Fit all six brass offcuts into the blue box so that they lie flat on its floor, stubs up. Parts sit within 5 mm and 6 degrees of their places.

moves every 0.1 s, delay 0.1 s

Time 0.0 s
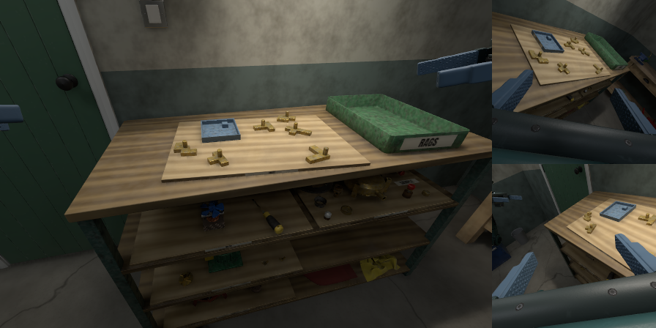C533 R568517338412530537541505591110e632543258 L419528322558525577580469449110e378582248 E497533

hold
R500498500 L500498500
R500492500e500492500 L500492500e500492500
R500484500e500483500 L500484500e500484500
R500477500e500479501 L500477500e499477500
R500475500e499479503 L500475500e498475501
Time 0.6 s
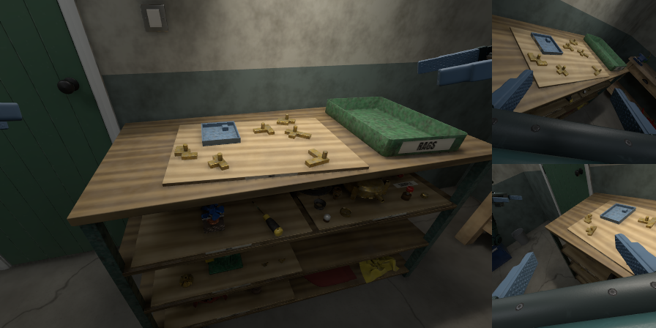C533 R568516338412530537541505591110e632543258 L419527322558525577580469449110e377581248 E497533

R500476500e499479502 L500476500e498476501
R500480500e500481500 L500481500e500481500
R500481500e500481500 L500481500e501481500
R500480500e500479500 L500479500e500480500
R500480500e500479499 L500480500e500480500
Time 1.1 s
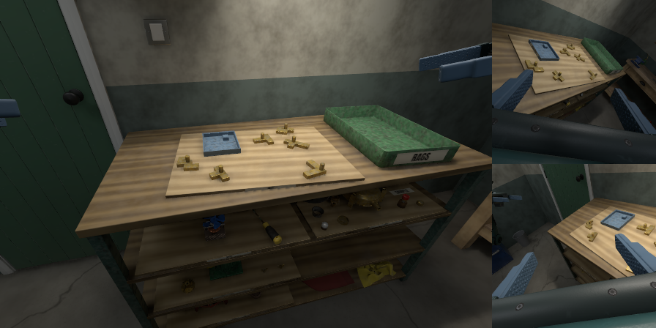C533 R568515338412530537541505591110e631543259 L419526322558525577580469449110e377580249 E497533

R500481500e500480499 L500481500e501481500
R500486500e501480496 L500486500e503485498
R500493500e501487496 L500493500e503493498
hold
hold
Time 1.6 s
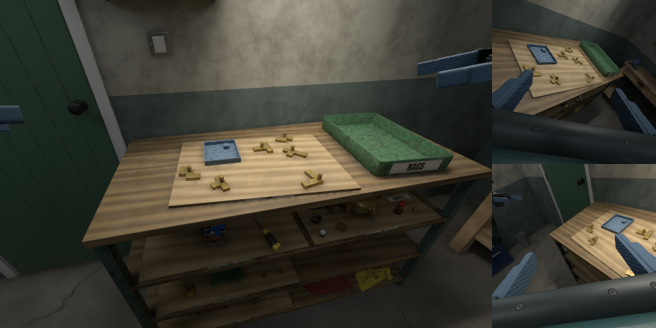C533 R568517338412530537541505591110e632543258 L419528322558525577580469449110e378582248 E497533

R500499500
hold
hold
B504498499
B511493497
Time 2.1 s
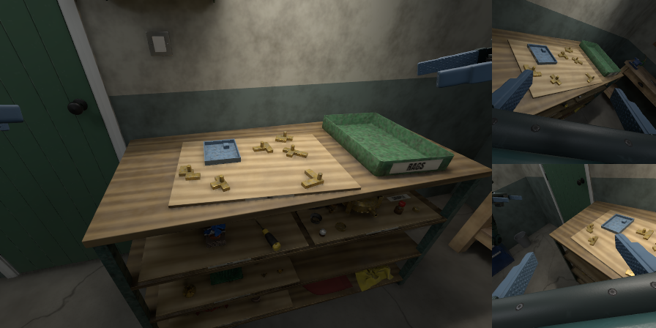C533 R568517338412530537541505591110e632543258 L419528322558525577580469449110e378582249 E497533

B521486494
B530480491
B539475489
B545471487
B550468486
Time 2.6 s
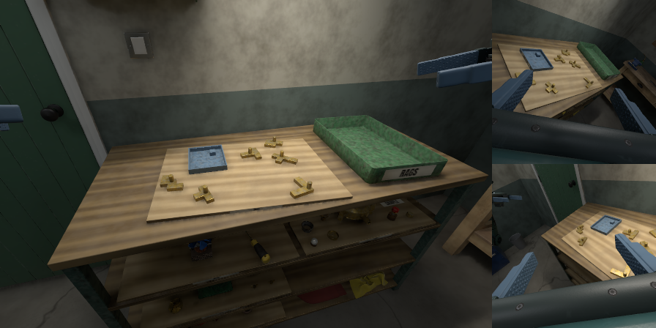C533 R568517338412530537541505591110e630543256 L419528322558525577580469449110e376582245 E497533

B553466484
B555465484
B555464484
B554465485
B550468485
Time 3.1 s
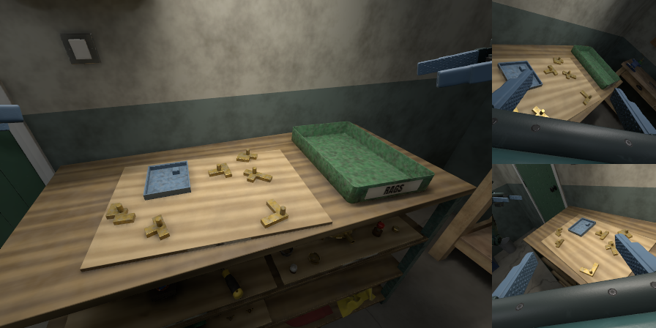C533 R568517338412530537541505591110e630543255 L419528322558525577580469449110e376582244 E497533

B545471486
B539475489
B532480491
B524485493
B514491496
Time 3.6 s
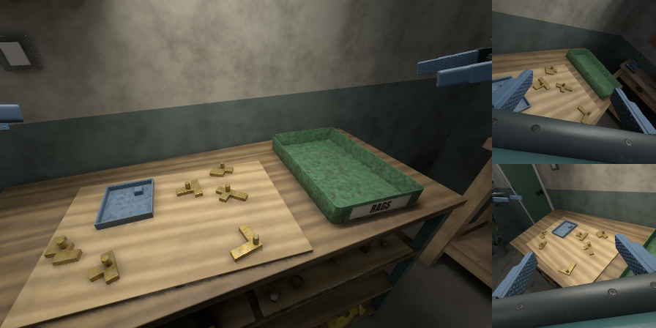C534 R568517338412530537541505591110e632543257 L419528322558525577580469449110e377582248 E497533

B505496499
hold
hold
hold
hold
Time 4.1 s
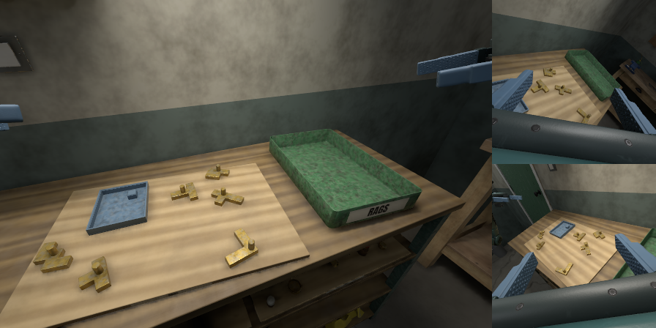C533 R568517338412530537541505591110e632543258 L419528322558525577580469449110e378582248 E497533

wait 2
E510501
E535502
E566504
E587505
E589505
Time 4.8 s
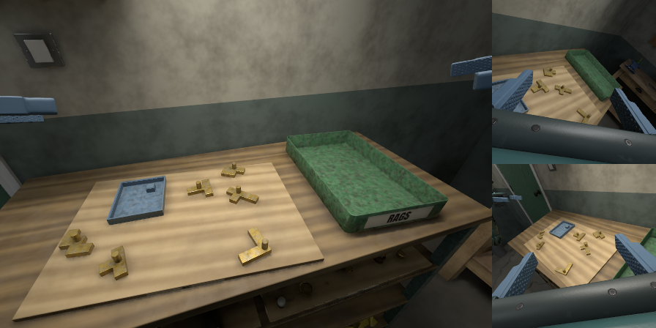C534 R581517329417530548551505586110e634543242 L431528331567525570574469440110e381582263 E504534

E569503
hold
hold
hold
hold
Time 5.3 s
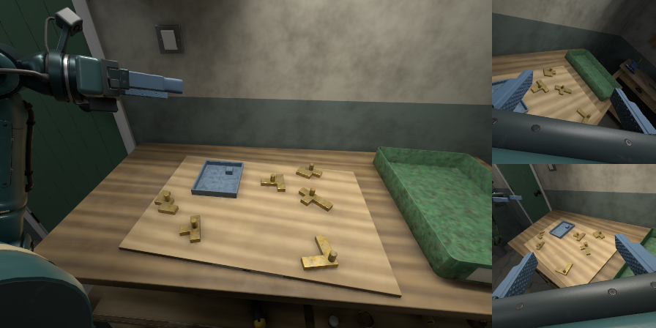C535 R610516297438530572577505564110e631542196 L469527349587525543550469419110e399581301 E523535

hold
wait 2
L509507502500497502460
L519516505500494503460
L530525507500491505460
L538531509500489507460
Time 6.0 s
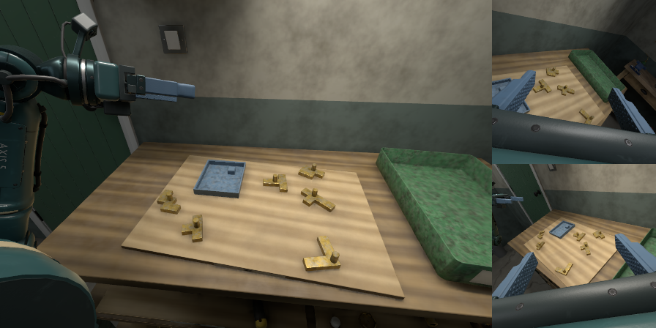C535 R610516296438530573577505563110e631542196 L475532350583528548555470422095e399581301 E523535

L541534510500488508460e505494511
L541535510500488508460e516498518
L542535509499488507463e528504523
L541534509499488507500e539510525
L542534509499488507500
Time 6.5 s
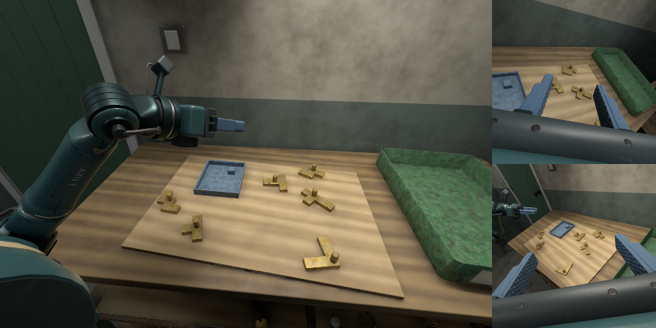C535 R610516296438530573577505563110e631542196 L495549355567538563573478435054e405581308 E523535

L542535509498488507500
L541535508498488507500
L540533508498489507500
L539531507497490507500e537489518
L537529506497490506500e523464528
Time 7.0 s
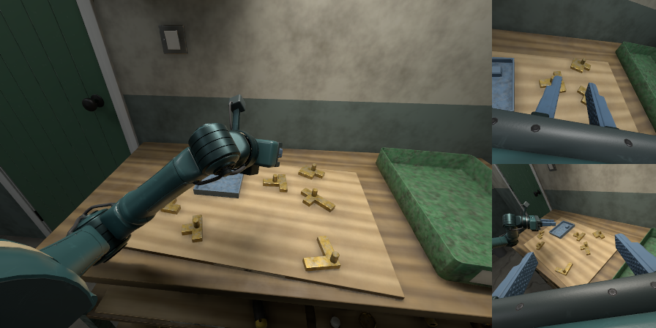C535 R610516296438530573577505563110e631542196 L520569360545549575589487455035e436586320 E523535

L534530507497490506500e523457528
L536533508496489506500e536467520
L539534508496489506500e548479511
L540534507496490506500e552484504
L536530506496491505500e547482501
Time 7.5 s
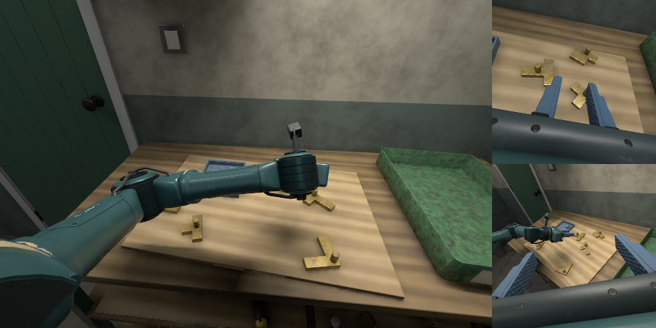C535 R610516296438530573577505563110e631542196 L538585364525556579596495473035e452571328 E523535

L528523504496493503500e539482499
L517515503497495502500e523486499
Le511495499
L501501500
hold
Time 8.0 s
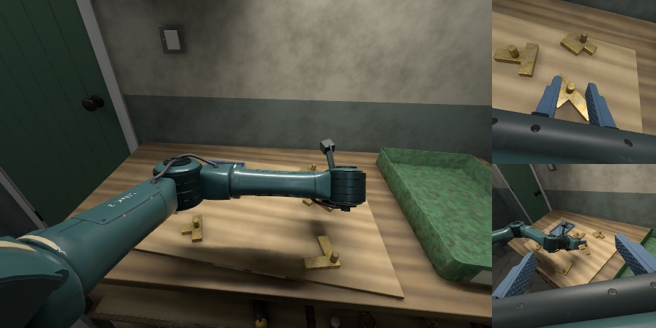C535 R610516296438530573577505563110e631542196 L551595367512561578599500485035e469564328 E523535

hold
L500507503e499497501
L501519508500500500492e500493502
L501523511e501491502
L501520510e502493501
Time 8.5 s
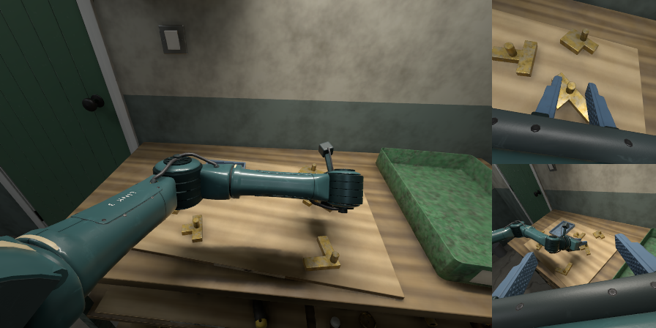C535 R610516296438530573577505563110e631542196 L551599368512561578599500485031e470563328 E523534

L501514508e502493501
L501510505e502493501
L501505503
hold
hold
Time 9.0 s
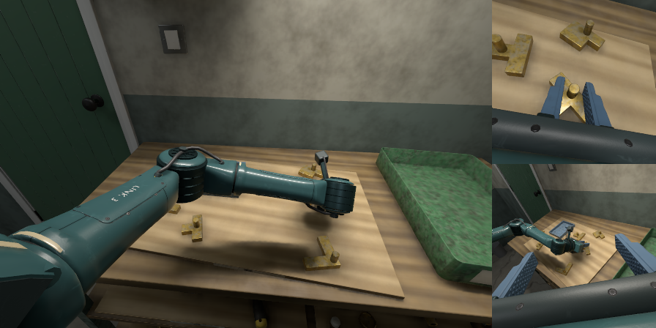C535 R610516296438530573577505563110e631542196 L551606372512561578599500485027e471560329 E523535

L500500500500500500473
hold
hold
hold
hold
hold
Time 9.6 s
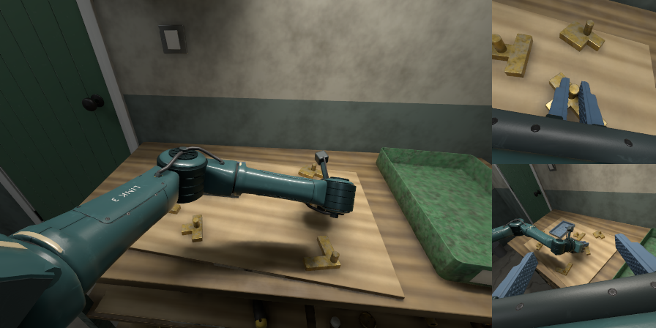C535 R610516296438530573577505563110e631542196 L551606372512561578599500485015e471560329 E523535

L500498500
L500489500e499489502
L500477500e499478504
L500466500e497473505
L500466499
L500478500
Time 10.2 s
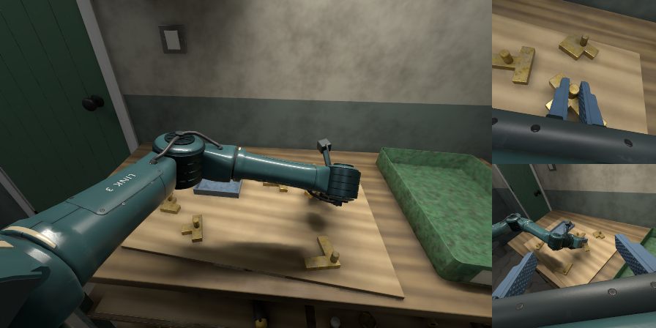C535 R610516296438530573577505563110e631542196 L551596372512562578599500485015e471552330 E523535

L500492500
L500499500
hold
L498498501500501499500
L489495505500505499500
L478492509500510500500
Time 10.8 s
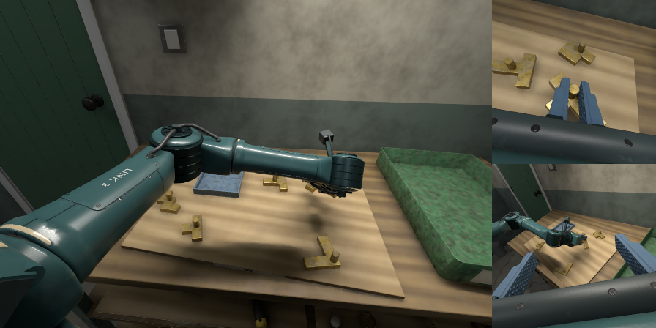C535 R610516296438530573577505563110e631542196 L550592372514562578599500483015e467549332 E523535

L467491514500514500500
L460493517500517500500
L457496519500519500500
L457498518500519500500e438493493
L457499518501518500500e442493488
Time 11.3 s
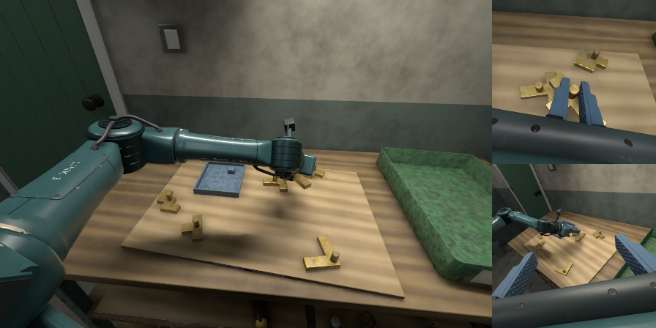C535 R610516296438530573577505564110e631542196 L531590381536562570589499455015e434546332 E523535

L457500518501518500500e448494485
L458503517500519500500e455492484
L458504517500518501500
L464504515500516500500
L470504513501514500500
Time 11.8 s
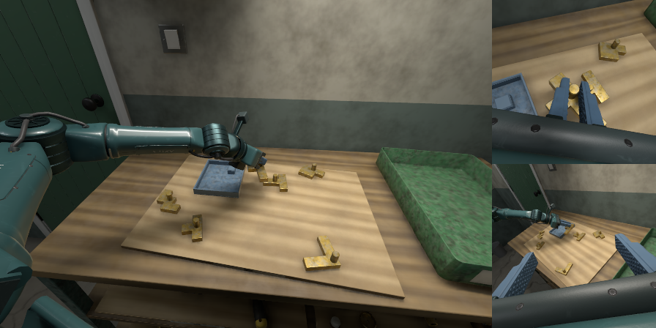C535 R610516296438530573577505563110e631542196 L508592390557562554569499428015e412542324 E523535

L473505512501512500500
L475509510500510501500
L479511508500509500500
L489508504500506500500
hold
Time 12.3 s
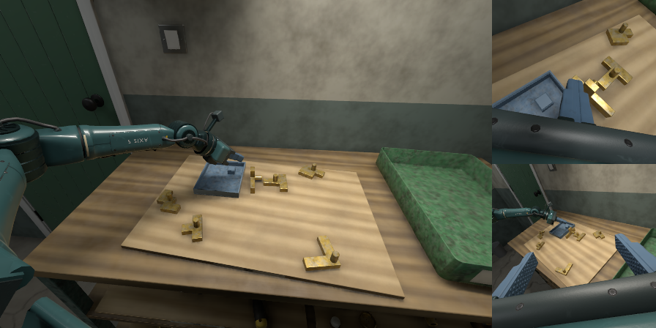C535 R610516296438530573577505563110e631542196 L496595396566561543555500416000e407545321 E523535

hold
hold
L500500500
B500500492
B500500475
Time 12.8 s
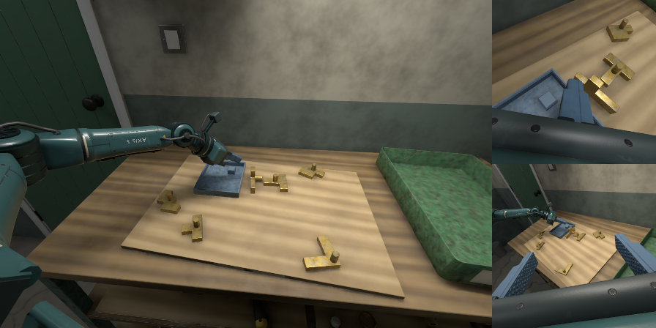C535 R610516296438530573577505563110e631542196 L495595396567561542553500415000e407546321 E523535

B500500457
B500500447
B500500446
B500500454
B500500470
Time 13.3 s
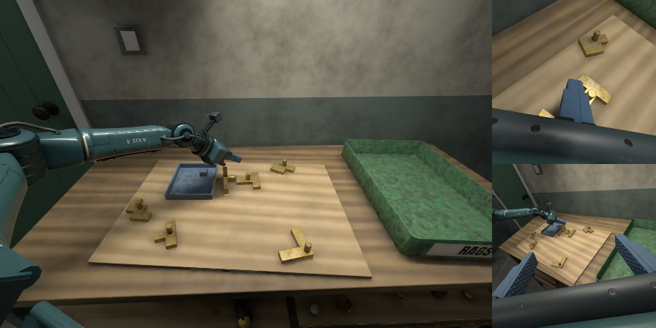C535 R610516296438530573577505563110e631542196 L495595396567561542553500415000e407546321 E523535

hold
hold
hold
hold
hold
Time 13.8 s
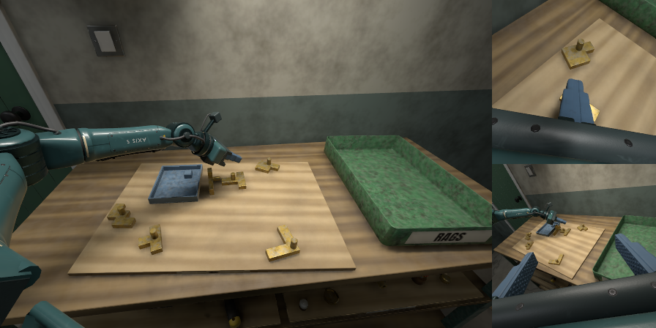C535 R610516296438530573577505563110e631542196 L495595396567561542553500415000e407546321 E523535

L499500500499501503535
L496500499497502508500
L495500498495503512500
L494500498494504515500
L493500498494504516500
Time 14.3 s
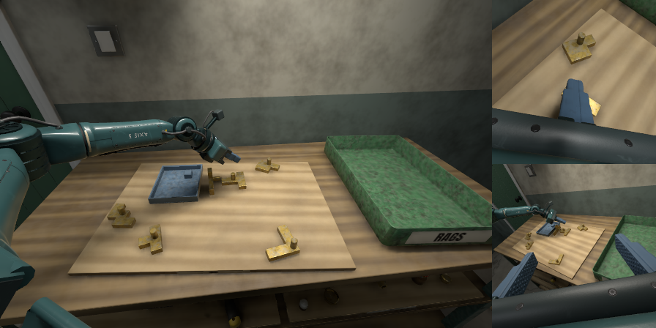C535 R610516296438530573577505563110e631542196 L493595395560572536550502413003e410542323 E523535

L492500498494504517500
L492501498493504517500
L493501498493504517500
L493501498494504517500
L493501497494504516500
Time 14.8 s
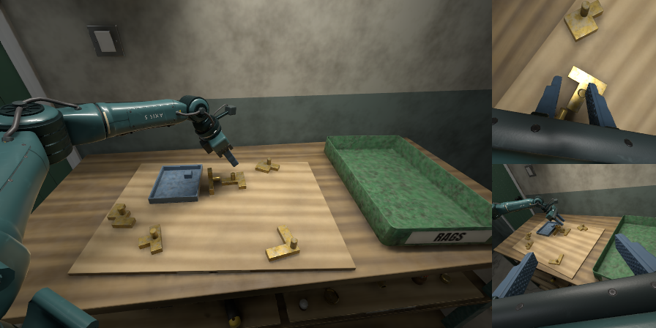C535 R610516296438530573577505563110e631542196 L490596394538589523542505409035e418538327 E523535

L492502497494504516500
L492502498494504517500
L493502498493504517500
L493503498493504517500
L493504498494504517500
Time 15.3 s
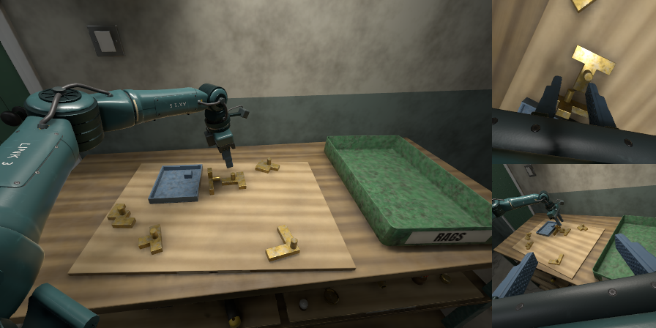C535 R610516296438530573577505563110e631542196 L485597393507599508532506405035e435534332 E523535

L493504497494504516500
L493504497494504516500
L492504498494504517500
L492504498494504517500
L493504497494504516500
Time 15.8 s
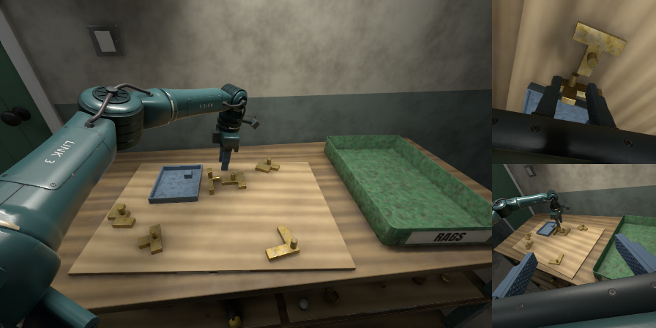C535 R610516296438530573577505563110e631542196 L481599392476597498523503403035e452535333 E523535

L494504497494503513500
L496503499496502510500
L498502499498502506500
hold
hold
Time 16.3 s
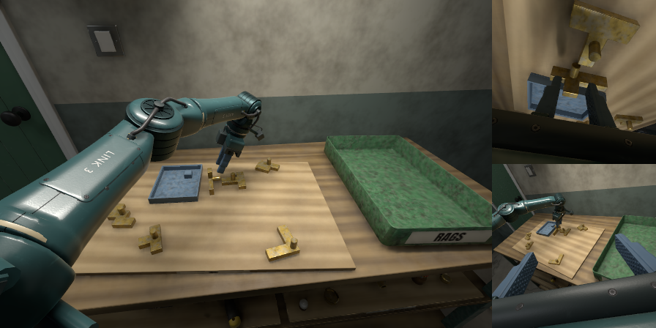C535 R610516296438530573577505563110e631542196 L479600391458590492518500402035e462539333 E523535

hold
L498511501
L495521501501499499492
L495524500
L496520500500500500500
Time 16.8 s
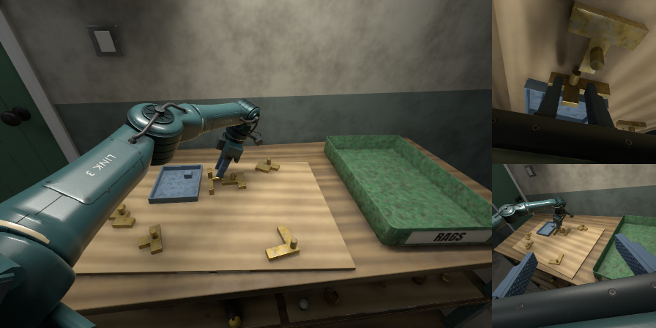C535 R610516296438530573577505563110e631542196 L477606391459591492519500402028e461541333 E523535

L497515499
L498510500
L499506500
hold
hold
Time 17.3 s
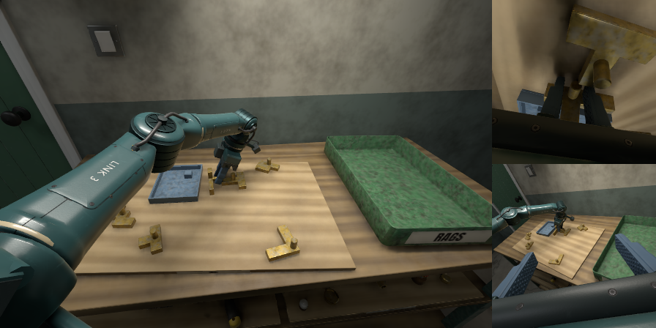C535 R610516296438530573577505563110e631542196 L476612391458591492519500402027e461545333 E523535

L500500500500500500473
hold
hold
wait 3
L500499500
L500492500
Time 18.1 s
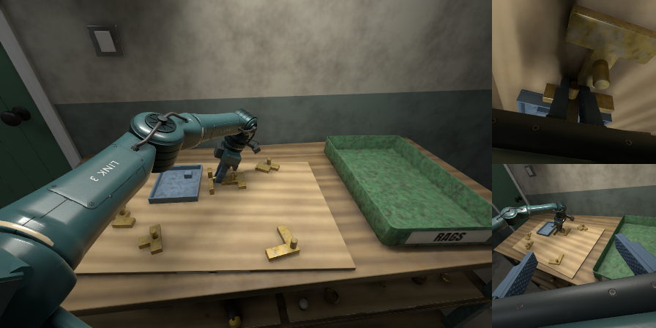C535 R610516296438530573577505563110e631542196 L476612391458591492519500402015e461545333 E523535

L500483500
L500475500
L500473500
L500481500
hold
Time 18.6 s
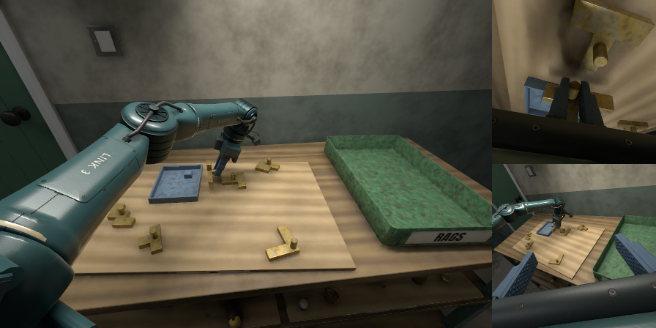C535 R610516296438530573577505563110e631542196 L476602391459591492519500402015e458539333 E523535

hold
hold
L500497499500501496500
L499496499501501491500
L496494500502500487500
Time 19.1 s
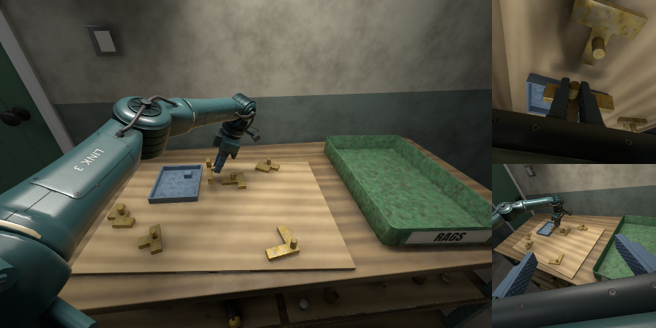C535 R610516296438530573577505563110e631542196 L476602391463593493518500402015e456539333 E523535

L495493500502501484500
L495493500502501482500e459489495
L495493500502501481500
L495494500502501482500
L495494499502501482500
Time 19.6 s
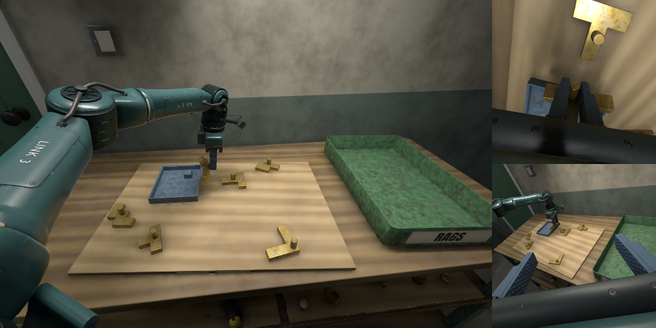C535 R610516296438530573577505563110e631542196 L473599391498600498516498401015e432534331 E523535

L494494499502501482500
L493495500502501481500
L493496500503501481500
L493496499503501482500
L493496499502501482500
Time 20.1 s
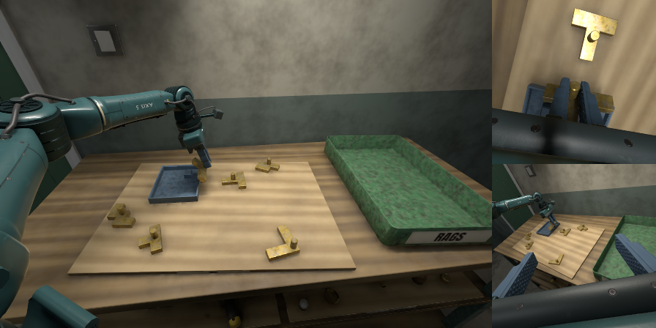C535 R610516296438530573577505564110e631542196 L470597391533595503513498401015e414538325 E523535

L493497500502501482500
L493499500502501482500
L492499499502501482500
L492500499502501482500
L492501499503501482500
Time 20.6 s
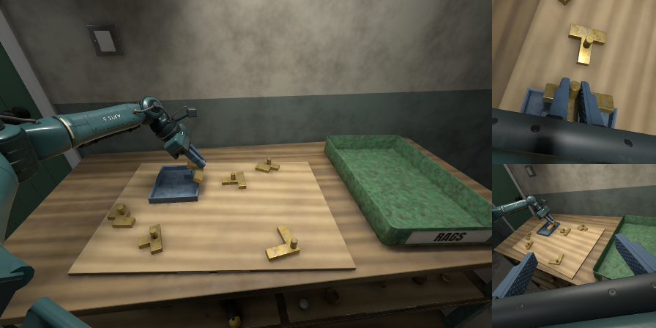C535 R610516296438530573577505563110e631542196 L466596391560580505511498401015e405544320 E523535

L491502499503501481500
L491502499502501481500
L492503499502501482500
L492504499502501482500
L493503499502501485500
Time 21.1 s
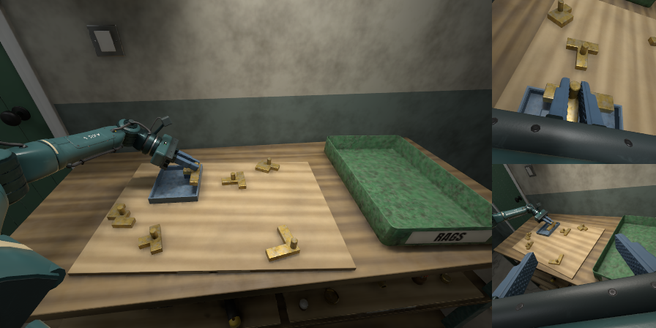C535 R610516296438530573577505563110e631542196 L461598390586551507509500400015e400553315 E523535

L495502500502500490500
L498500500501500495500
L500499499500500498500
hold
hold
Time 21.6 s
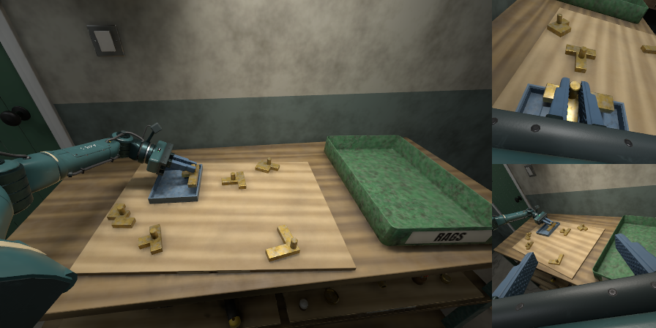C535 R610516296438530573577505563110e631542196 L460599390590542508508501400015e400556314 E523535

L500502500500501500500
L500506500
L500509500
L500510500
L500510500
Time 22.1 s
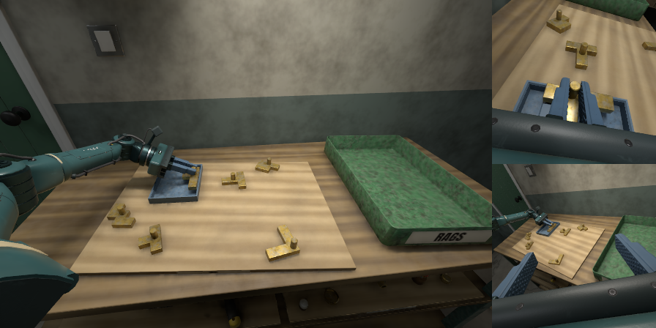C535 R610516296438530573577505563110e631542196 L460602390590542507508501400015e401557315 E523535

L500509499
L500505499
hold
hold
L500501500500501500510
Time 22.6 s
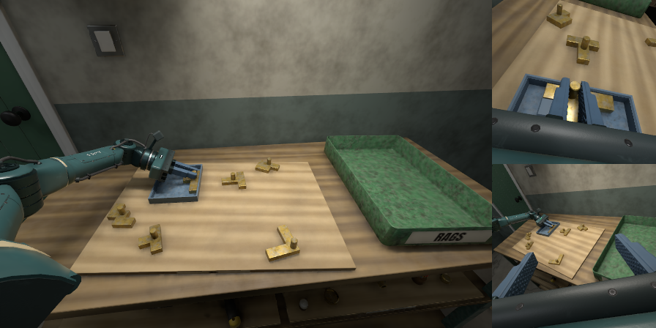C535 R610516296438530573577505563110e631542196 L460605390590542507508500400015e402559316 E523535

L500501500500501500507
L500501500500500500500
hold
L499494500
L500483500
